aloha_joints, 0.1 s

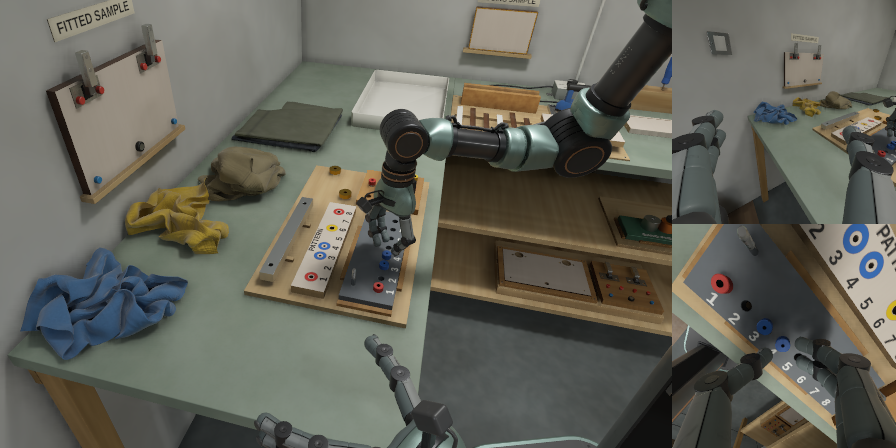R joints 2 14 98 14 -99 62, 430 -314 65, 1 0 -100, 49 -87 1, 24, tips 0 -21 145, 12 20 147, -12 21 147. L joints 5 7 86 91 -51 2, 594 103 229, 63 -77 -7, -77 -63 -5, 126, tips 0 75 145, 12 -74 147, -12 -74 147. Torso joints 855. Base. Camera 627 369 635, -10 -79 -60, -99 11 3
[0.085, 0.124, 1.507, 1.588, -0.894, 0.029, 1.00, 0.000, 0.075, 0.145, 0.012, -0.074, 0.147, -0.012, -0.074, 0.147, 0.032, 0.250, 1.716, 0.251, -1.734, 1.090, 0.19, 0.000, -0.021, 0.145, 0.012, 0.020, 0.147, -0.012, 0.021, 0.147, 0.855, 0.000, 0.000, 0.000]

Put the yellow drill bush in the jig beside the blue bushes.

[0.084, 0.123, 1.508, 1.585, -0.893, 0.030, 1.00, 0.000, 0.075, 0.145, 0.012, -0.074, 0.147, -0.012, -0.074, 0.147, 0.012, 0.379, 1.782, 0.385, -1.771, 1.133, 0.24, 0.000, -0.024, 0.145, 0.012, 0.023, 0.146, -0.012, 0.024, 0.147, 0.855, 0.000, 0.000, 0.000]
